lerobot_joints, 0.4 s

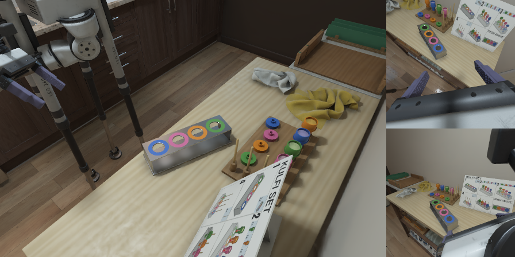R joints 113 78 -45 121 -62 90 -36, 520 -256 1181, 64 34 -70, 67 -69 28, 110. Torso joints 647. Base. Camera 1116 -398 1553, -46 53 -71, 76 65 -2
{"j1.pos": 112.9, "j2.pos": 78.4, "j3.pos": -45.0, "j4.pos": 121.2, "j5.pos": -61.9, "j6.pos": 89.7, "j7.pos": -35.9, "grip.pos": 100, "t1.pos": 647.0, "forward.pos": 0.0, "left.pos": 0.0, "turn_left.pos": 0.0}

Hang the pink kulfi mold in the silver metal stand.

{"j1.pos": 112.9, "j2.pos": 78.4, "j3.pos": -44.9, "j4.pos": 121.1, "j5.pos": -61.9, "j6.pos": 89.8, "j7.pos": -36.0, "grip.pos": 100, "t1.pos": 647.0, "forward.pos": 47.8, "left.pos": 76.1, "turn_left.pos": -0.1}
